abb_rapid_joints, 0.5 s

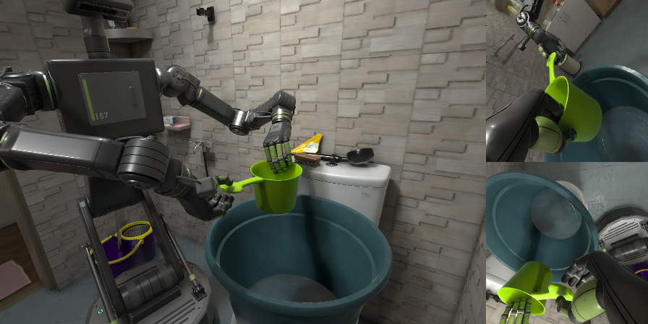R joints 80 17 -93 62 -48 63 -73, 518 86 907, -27 96 -9, -4 -11 -99, 25, tips 16 30 123, 21 68 125, 4 70 125, -12 71 122, -28 73 109. L joints 14 52 0 104 86 -77 -59, 456 319 876, 28 -4 -96, -33 93 -13, 0, tips 16 -39 124, 22 -54 126, 4 -51 125, -12 -55 120, -27 -52 109. Torso joints 378. Camera 939 -212 1153, -73 60 -33, 65 76 -5
T_ROB_R: MoveAbsJ [80.4,16.6,-93.3,62.3,-48.0,63.1,-73.4], vmax, fine, tool0;
T_ROB_R: g_MoveTo 24.6;
T_ROB_R: Set_thumb [15.6,29.6,122.9];
T_ROB_R: Set_index [20.9,68.0,124.7];
T_ROB_R: Set_middle [4.1,70.5,125.0];
T_ROB_R: Set_ring [-12.4,70.7,121.8];
T_ROB_R: Set_little [-27.7,72.8,109.2];
T_ROB_L: MoveAbsJ [14.2,52.0,0.2,104.5,86.1,-76.7,-59.4], vmax, fine, tool0;
T_ROB_L: g_MoveTo 0.0;
T_ROB_L: Set_thumb [15.6,-38.5,124.0];
T_ROB_L: Set_index [21.6,-53.7,126.1];
T_ROB_L: Set_middle [3.5,-51.4,125.2];
T_ROB_L: Set_ring [-12.0,-54.7,119.8];
T_ROB_L: Set_little [-26.5,-52.1,108.9];
Set_torso [377.6];

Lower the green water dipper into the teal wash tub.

T_ROB_R: MoveAbsJ [80.1,14.6,-93.5,62.4,-48.8,61.4,-71.8], vmax, fine, tool0;
T_ROB_R: g_MoveTo 31.6;
T_ROB_R: Set_thumb [15.5,24.0,124.3];
T_ROB_R: Set_index [20.9,70.1,125.6];
T_ROB_R: Set_middle [4.1,70.3,125.1];
T_ROB_R: Set_ring [-12.4,71.2,121.8];
T_ROB_R: Set_little [-27.6,72.7,109.2];
T_ROB_L: Set_thumb [18.7,-66.7,110.9];
T_ROB_L: Set_index [18.7,-30.2,114.2];
T_ROB_L: Set_middle [3.5,-51.0,125.0];
T_ROB_L: Set_ring [-12.0,-54.5,119.7];
T_ROB_L: Set_little [-26.0,-48.9,107.7];
